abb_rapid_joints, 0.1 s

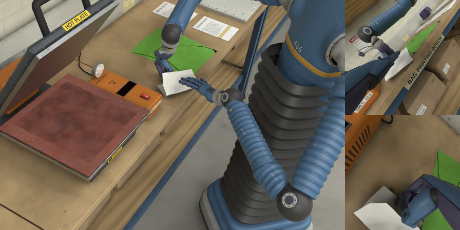R joints 49 62 -66 124 -116 92 -56, 513 -266 873, -22 50 -84, 34 -77 -54, 0, tips 22 47 90, 15 41 142, 7 34 80, -9 31 71. L joints 43 36 -80 131 22 -45 31, 411 -112 863, 14 -33 -93, -37 85 -36, 31, tips 62 -120 84, 27 -161 111, 4 -172 117, -18 -163 112. Torso joints 457. Camera 1073 1242 2157, -27 -68 -68, -95 28 11
T_ROB_R: MoveAbsJ [48.6,61.8,-65.6,124.1,-116.2,91.6,-55.6], vmax, fine, tool0;
T_ROB_R: g_MoveTo 0.0;
T_ROB_R: Set_thumb [22.1,47.0,90.2];
T_ROB_R: Set_index [15.5,41.3,142.0];
T_ROB_R: Set_middle [6.6,34.4,80.3];
T_ROB_R: Set_ring [-8.6,31.1,70.6];
T_ROB_L: MoveAbsJ [42.9,36.4,-80.5,131.4,21.9,-45.4,31.4], vmax, fine, tool0;
T_ROB_L: g_MoveTo 30.9;
T_ROB_L: Set_thumb [61.6,-120.5,83.8];
T_ROB_L: Set_index [27.0,-160.7,110.8];
T_ROB_L: Set_middle [3.8,-172.1,117.1];
T_ROB_L: Set_ring [-18.3,-163.0,112.3];
Set_torso [456.8];

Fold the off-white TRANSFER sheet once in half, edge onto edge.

T_ROB_R: MoveAbsJ [48.7,62.1,-65.4,123.1,-116.0,91.2,-56.7], vmax, fine, tool0;
T_ROB_R: Set_thumb [22.3,47.6,90.7];
T_ROB_R: Set_index [14.8,42.8,143.1];
T_ROB_R: Set_middle [6.6,34.5,80.2];
T_ROB_R: Set_ring [-8.6,31.1,70.5];
T_ROB_L: Set_thumb [61.7,-120.5,83.8];
T_ROB_L: Set_index [26.9,-160.9,110.6];
T_ROB_L: Set_middle [4.7,-171.6,117.9];
T_ROB_L: Set_ring [-18.3,-162.0,112.3];
